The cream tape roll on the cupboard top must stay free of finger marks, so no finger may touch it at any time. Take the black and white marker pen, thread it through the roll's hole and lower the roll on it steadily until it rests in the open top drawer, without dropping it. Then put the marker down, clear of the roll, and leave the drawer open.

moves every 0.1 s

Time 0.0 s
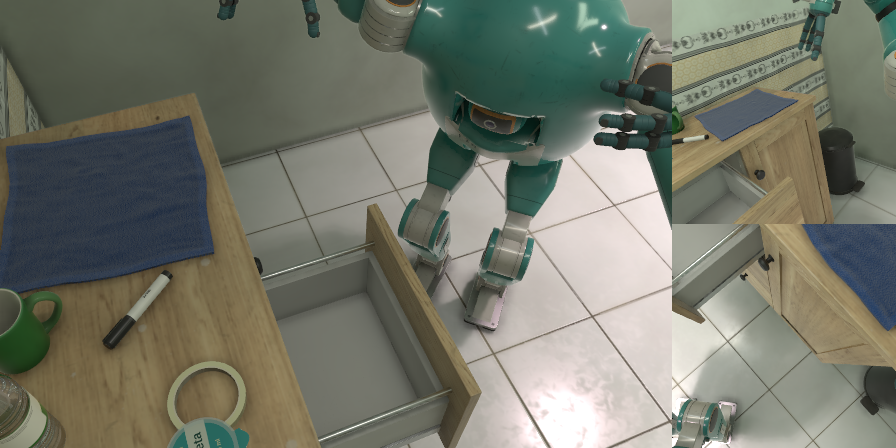C552 R474628455484590459405498531126t500425646i512574647m488574647e466620536 L585620390407510536537527589126t500575645i512426647m488426647e647689368

Rt500501500i500499500m500499500
R497501496498501498500t500509500i500491500m500491500
R493502491496501494500t500512500i500488500m500488500
R488504485493502489500t500511499i500489499m500489499
R484506478490504485500t500508499i500490499m500490499
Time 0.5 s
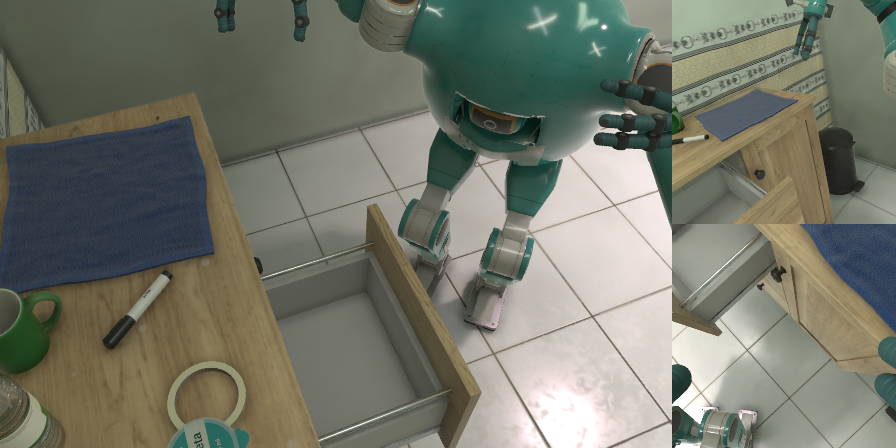C552 R471629449494588452406511533105t500438645i512560647m488560647e467622537 L585620390407510536537527589126t500575645i512426647m488426647e647689368

R482507475488505483500t500506500i500489500m500489500
R482507474487506482500t500506500i500488500m500488500
R482507474487506482500t500506500i500488500m500488500
R482507475488507482500t500507500i500488500m500488500
R483508475489507483500t500508500i500488500m500488500
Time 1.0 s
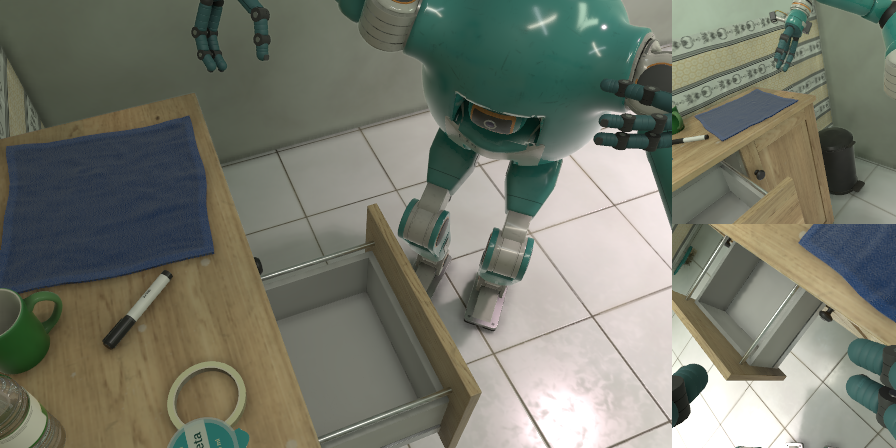C552 R461632435515573433421549536078t500448646i512543647m488543647e467625538 L585620390407510536537527589126t500575645i512426647m488426647e647689368

R484508475489508483500t500509500i500488500m500488500
R484508475488508483500t500509500i500488500m500488500
R484508475488508482500t500509500i500488500m500488500
R485509475489509482500t500509500i500495500m500495500e493508495
R485509475490510483500t500512500i500495500m500495500
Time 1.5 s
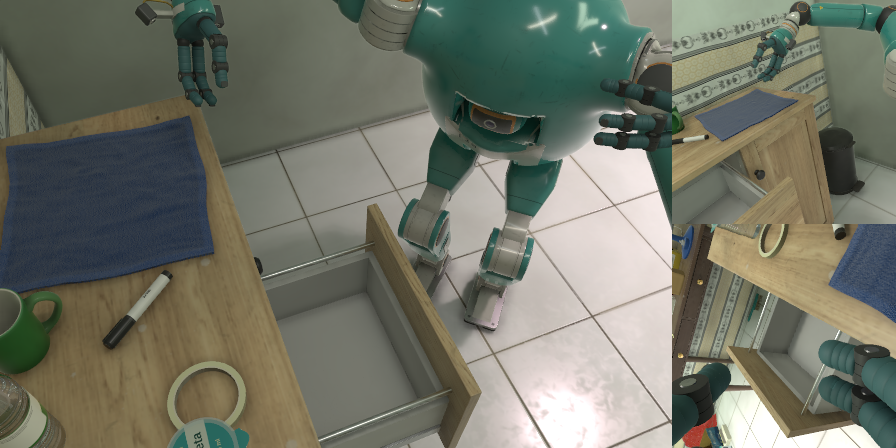C552 R453636421524550417448579533049t500462646i512528647m488528647e464628537 L585620390407510536537527589126t500575645i512426647m488426647e647689368

R487508476491510483500t500512500
R487509476491510483500t500501500i500498500m500498500
R487509476491511483500t500507498i500492498m500492498
R488509477492512483500t500505500i500499500m500499500
R489509477493512482500t500507499i500496499m500496499
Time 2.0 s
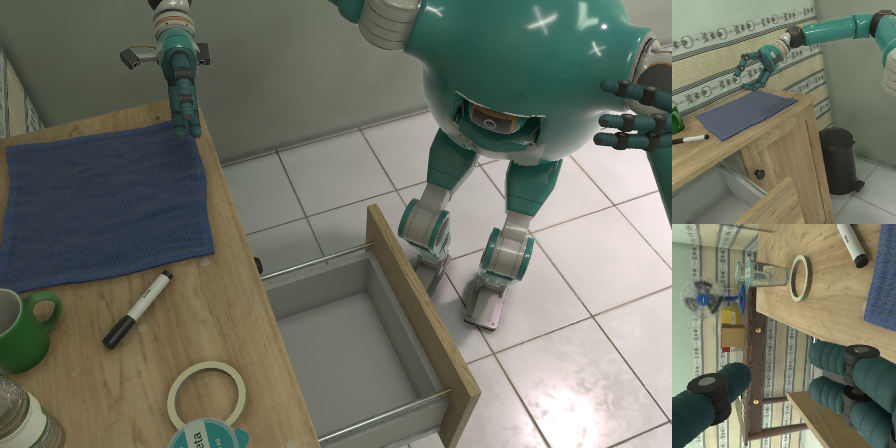C552 R446640409520531407479594526033t500472645i512522646m488522646e460630533 L585620390407510536537527589126t500575645i512426647m488426647e647689368

R489509477493512482500t500512497i500493498m500493498
R489509478494513483500t500500501i500503501m500503501
R490509479495513483500t500497501
R491509479495514483500
R492509479496514483500
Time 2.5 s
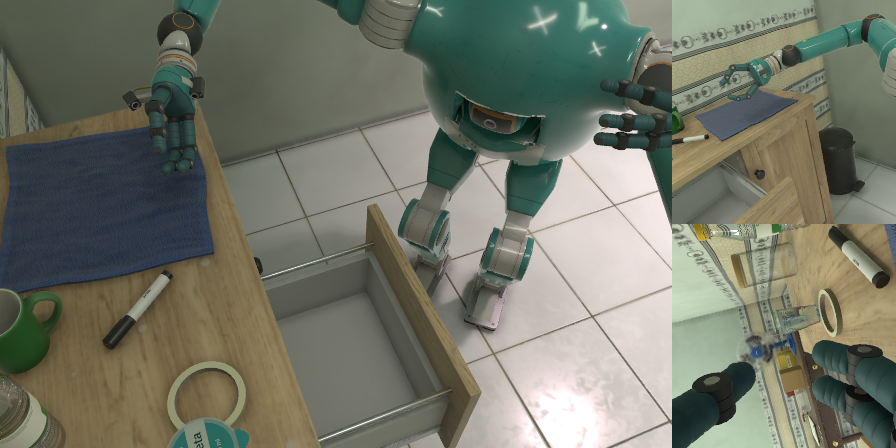C552 R439645395503515401520597515033t500474645i512525647m488525647e456631526 L585620390407510536537527589126t500575645i512426647m488426647e647689368

R493508480497514483500
R493508480498514483500
R493508481499514483500
R493508482500515483500
R494509483501515483500
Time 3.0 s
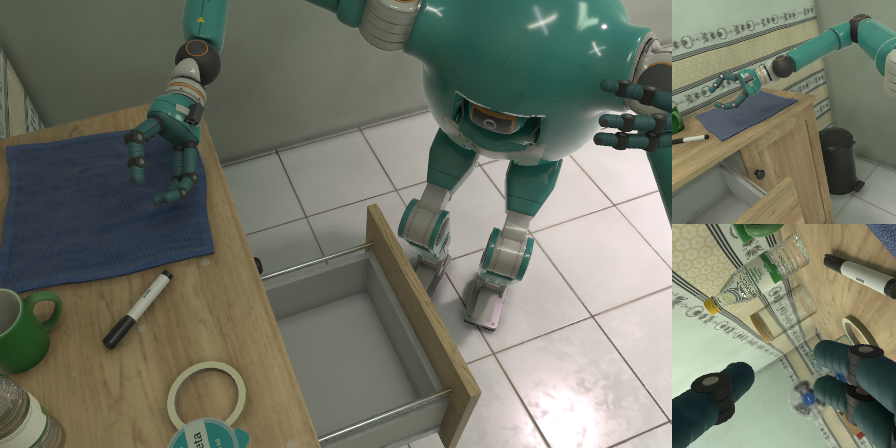C552 R435648386484514402550587504034t500474645i512525647m488525647e452629517 L585620390407510536537527589126t500575645i512426647m488426647e647689368

R496509484502515483500
R496508485502515484500
R496508485503515484500
R497508486504514484500
R498507487506514483500
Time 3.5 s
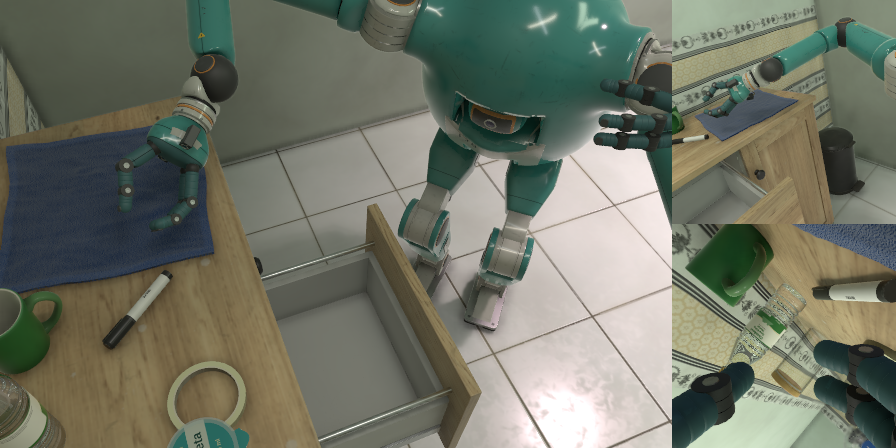C552 R433654377463529412576565490034t500474645i512525647m488525647e448629504 L585620390407510536537527589126t500575645i512426647m488426647e647689368

R498507488506514483500
R499507488507514484500
R499508489508513484500
R500507490508513484500
R500507491509513484500
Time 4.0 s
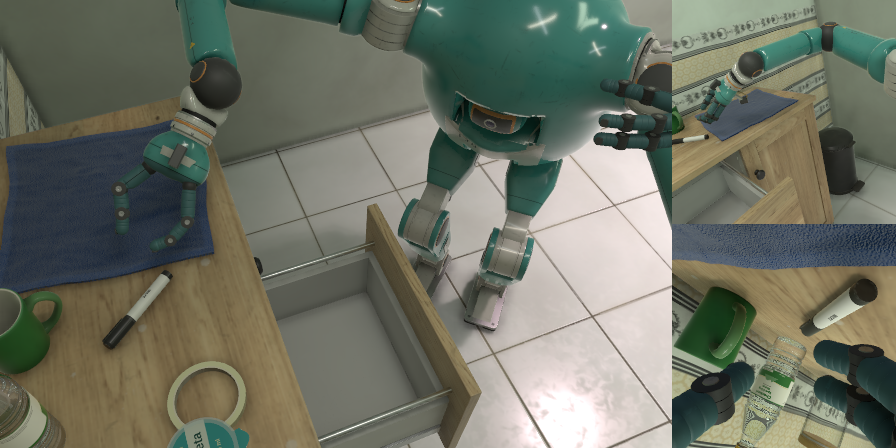C552 R432659372456554428588541477034t500474645i512525647m488525647e446629489 L585620390407510536537527589126t500575645i512426647m488426647e647689368

R501507491510512484500
R501507492510512484500
R501507493510512484500
R502508494511511484500
R502507494512510484500e508493470
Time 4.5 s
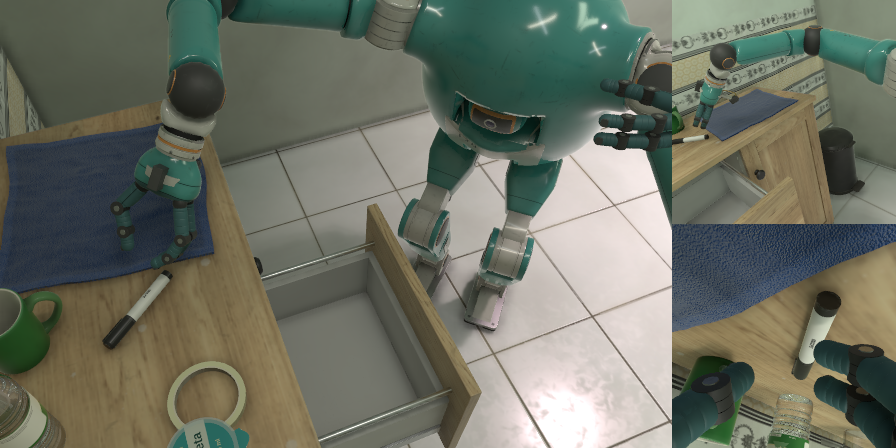C552 R433664368464579450592519464034t500474645i512525647m488525647e448628473 L585620390407510536537527589126t500575645i512426647m488426647e647689368

R502507495512510484500e509494469
R503506496512510485500
R503507497511508486500
R503506498509506489500
R502504499506504494500
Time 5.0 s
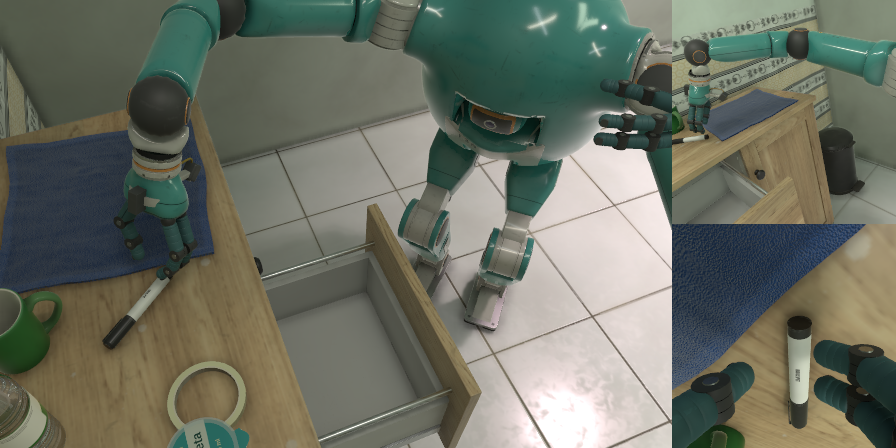C552 R435668367481594471588504454034t500474645i512525647m488525647e453626458 L585620390407510536537527589126t500575645i512426647m488426647e647689368

hold
hold
hold
hold
R499501498502500499500
R499502496504500497500
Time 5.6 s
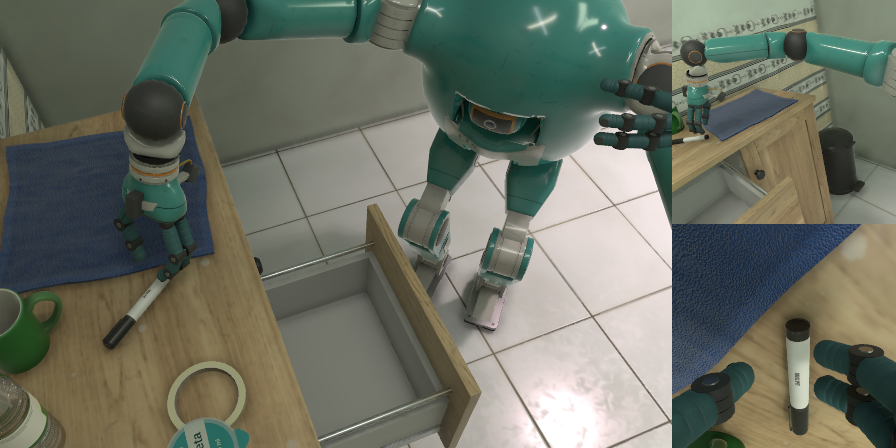C552 R435668366482595474588504453034t500474645i512525647m488525647e454626456 L585620390407510536537527589126t500575645i512426647m488426647e647689368

R500504494506500495500
R501506493508500494500
R500508492509500494500
R500509492509500494500
R499510495507501495500
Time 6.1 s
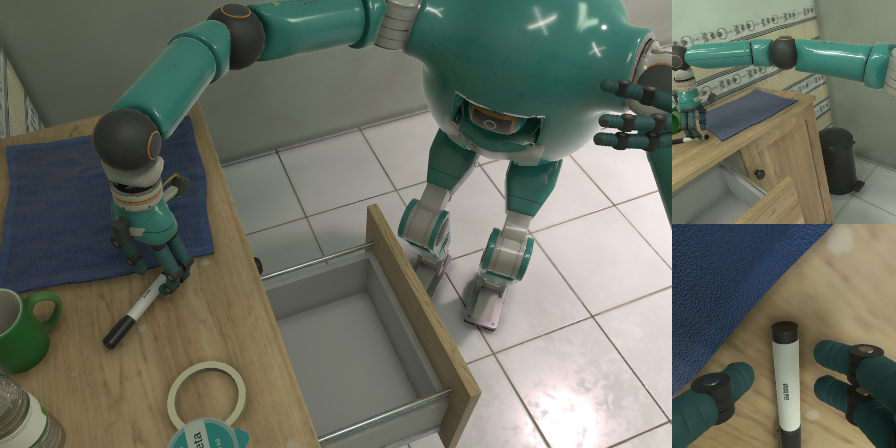C552 R436672363493599488589500454034t500474645i512525647m488525647e461628441 L585620390407510536537527589126t500575645i512426647m488426647e647689368

R499510497505501497500
R499510499502500499500
R500508500
R500504501
R500502500
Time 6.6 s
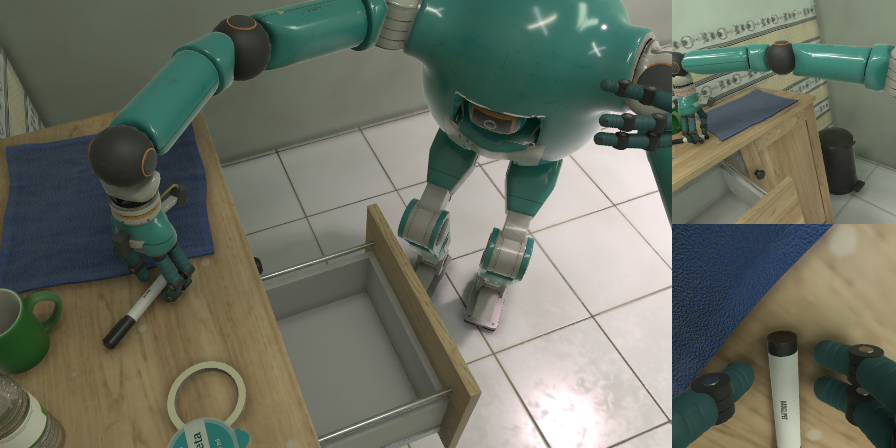C552 R436676363495599490588500453034t500474645i512525647m488525647e464631437 L585620390407510536537527589126t500575645i512426647m488426647e647689368

hold
hold
R499501500t500503500i500496500m500495500
Rt500504500i500495500m500494500
Rt500504500m500494500
Rt500504500i500495500m500494500
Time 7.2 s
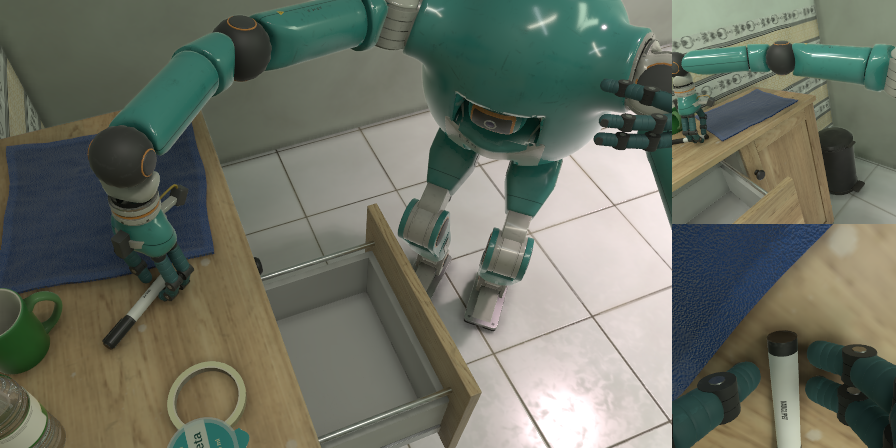C552 R436676363495599490588500453026t500478645i512521646m488520647e464631437 L585620390407510536537527589126t500575645i512426647m488426647e647689368

Rt500504500i500495500m500494499
Rt500504500i500495500m500494499
Rt500504500i500495500m500495500
R501501500t500504500i500495500m500496500
R505500501502500499500t500501500i500495500m500499500
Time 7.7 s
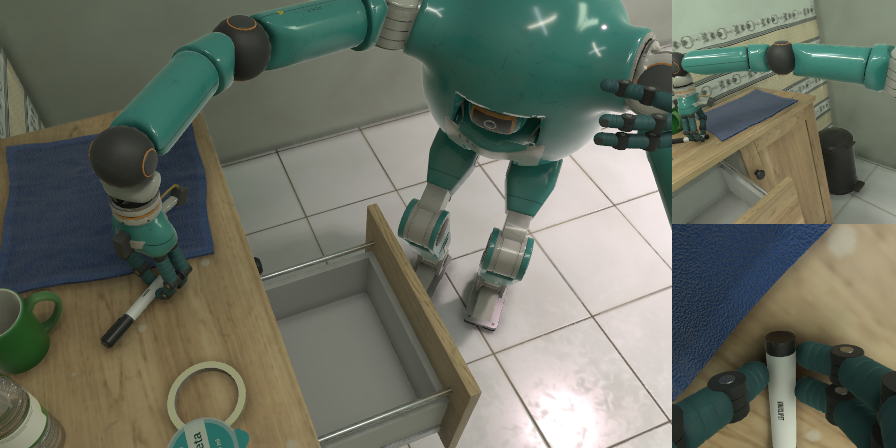C552 R436676363495599491588500453014t500483645i512514646m488513647e464631437 L585620390407510536537527589126t500575645i512426647m488426647e647689368

R511499503503500498500t500499500i500495500m500501500
R518499504505500498500t500502499i500499499m500498499
R523499507506500497500t500507498i500498499m500495499
R526500507507500496500t500510497i500496498m500493498
R525500507507500496500i500495498
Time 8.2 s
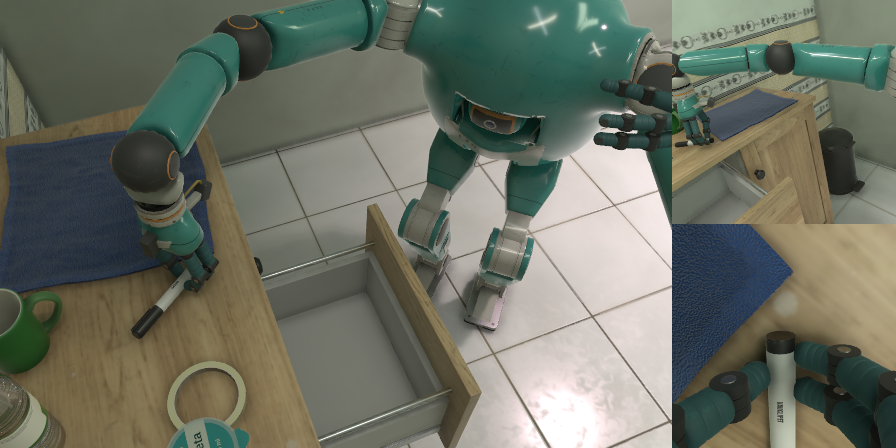C552 R447676366501600501588500453012t500484645i512513647m488512647e464630437 L585620390407510536537527589126t500575645i512426647m488426647e647689368

R521500505505500497500i500494497m500493497
R514499503504500498500t500506498i500495498m500495498e502496499 Le500499500
R507499502t500502500i500499500m500498500
R503498500t500499500i500501500m500501500
R500499500t500498500i500503500m500502500
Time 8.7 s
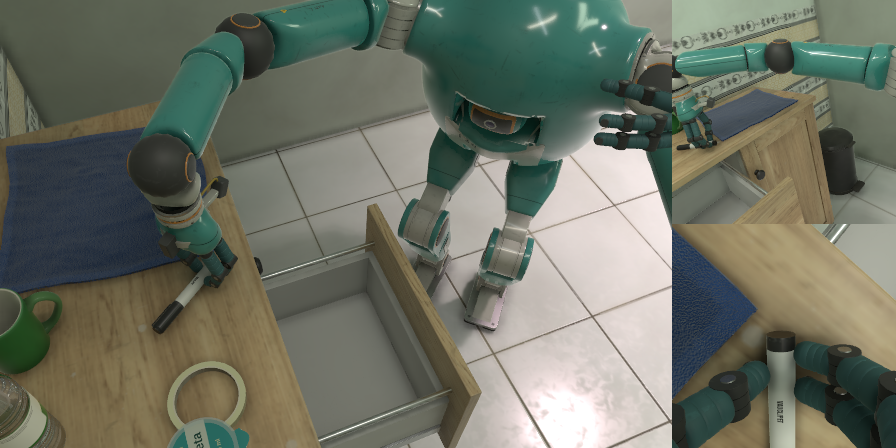C552 R452675367503600506588500453014t500483646i512514647m488513647e465629436 L585620390407510536537527589126t500575645i512426647m488426647e647689368

Rt500497500i500504500m500504500
Rt500496500i500505500m500505500
Rt500495500i500507500m500508500
R500503500
R500505500
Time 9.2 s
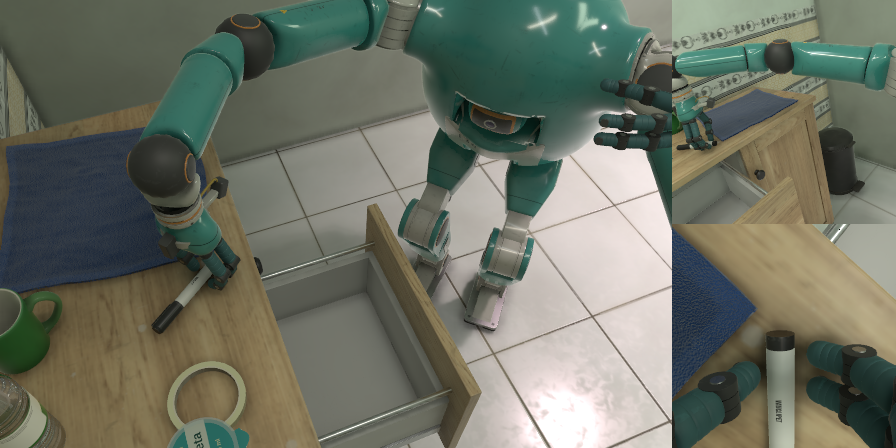C552 R452675367503600506589500453026t500478646i512521646m488521647e465629436 L585620390407510536537527589126t500575645i512426647m488426647e647689368

hold
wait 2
Rt500505500i500495500m500496500
hold
Rt500505500i500495500m500496500
Rt500505500i500495500m500496500
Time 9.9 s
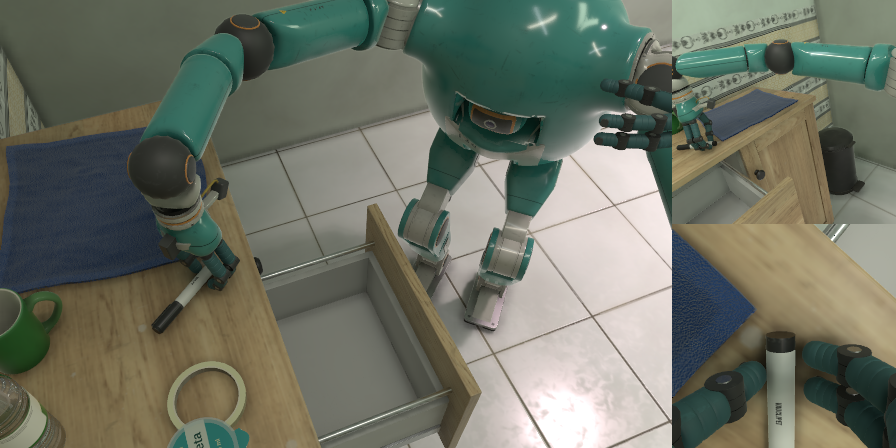C552 R452676367503600506589500453020t500482646i512518647m488519646e465630436 L585620390407510536537527589126t500575645i512426647m488426647e647689368

Rt500505500i500495500m500496500
Rt500505500i500495500m500496500
Rt500500499i500500499m500496501
R500499500t500502499i500498499m500501500
R500493500499502498500t500505498i500496499m500498499
